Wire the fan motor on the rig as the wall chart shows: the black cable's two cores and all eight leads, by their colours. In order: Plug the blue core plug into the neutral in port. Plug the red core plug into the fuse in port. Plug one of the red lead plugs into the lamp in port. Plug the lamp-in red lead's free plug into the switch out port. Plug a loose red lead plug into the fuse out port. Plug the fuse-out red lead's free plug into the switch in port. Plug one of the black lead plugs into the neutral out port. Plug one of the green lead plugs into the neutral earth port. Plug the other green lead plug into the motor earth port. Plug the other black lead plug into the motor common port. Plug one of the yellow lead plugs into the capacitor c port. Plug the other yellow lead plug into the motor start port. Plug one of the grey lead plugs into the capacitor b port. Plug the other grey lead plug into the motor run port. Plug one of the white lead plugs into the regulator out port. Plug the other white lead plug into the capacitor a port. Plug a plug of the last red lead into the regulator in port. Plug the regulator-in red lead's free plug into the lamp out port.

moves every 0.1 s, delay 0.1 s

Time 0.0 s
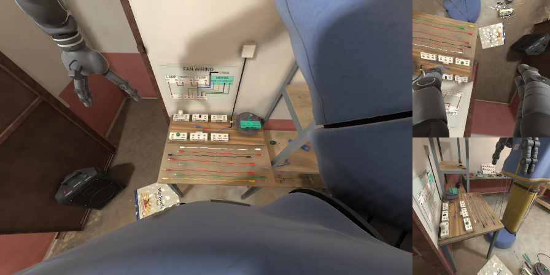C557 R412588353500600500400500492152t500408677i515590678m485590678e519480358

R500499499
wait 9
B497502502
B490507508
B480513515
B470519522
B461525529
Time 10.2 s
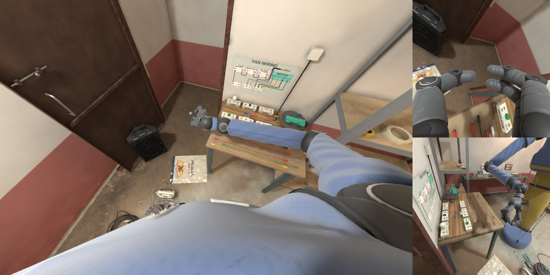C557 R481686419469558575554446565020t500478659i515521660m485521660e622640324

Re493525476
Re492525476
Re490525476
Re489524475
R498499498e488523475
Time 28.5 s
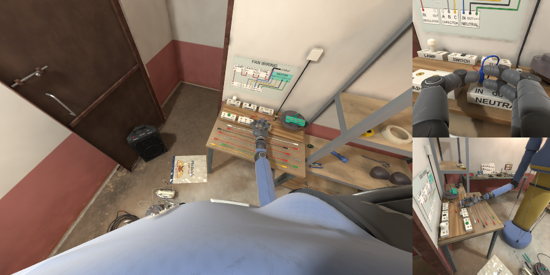C557 R611719431522509597598498478007t500485659i515513660m485515660e573688240

Rt500495500i500506500
Ri500506500m500502500
R500499499i500505501
Ri500502501
Ri500499500
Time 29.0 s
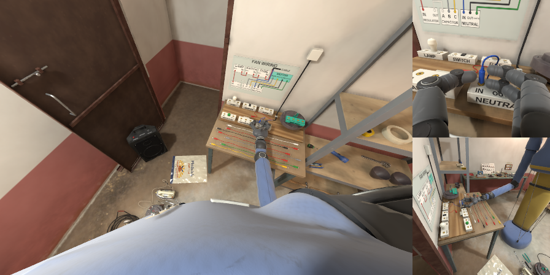C557 R612719431522509597598498478017t500480659i515520660m485518660e573688240

R500494501
R501488504
R502487504
R501492502
hold
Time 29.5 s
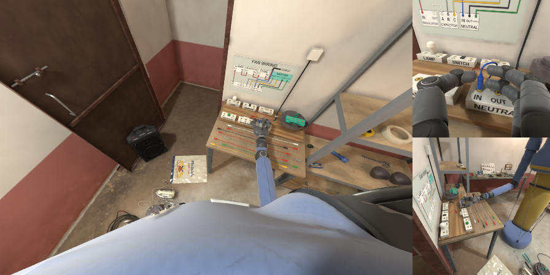C557 R612716432522509597598498478016t500480659i515519660m485518660e574688241

hold
Rt500501500m500499500
Rt500505500i500495500m500495500
R499498499
Rt500504500i500495500m500495500
Rt500498500i500495500m500498500
Ri500495500m500500499
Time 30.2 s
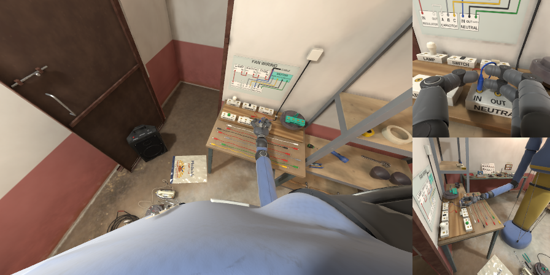C557 R612716432522509597598498478008t500484659i515514660m485514661e573688241

Ri500495500
Ri500495500
Ri500495500
Ri500495500
Rt500501500i500498500
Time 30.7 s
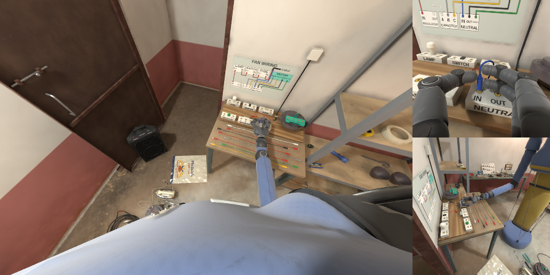C557 R612716432522509597598498478007t500481659i515507661m485514660e573688241

Rt500509496i500494496m500494498
Rt500516491i500489492m500489494
Rt500519488i500485490m500485492
Rt500515492i500489494m500487494
Rt500514492i500489494
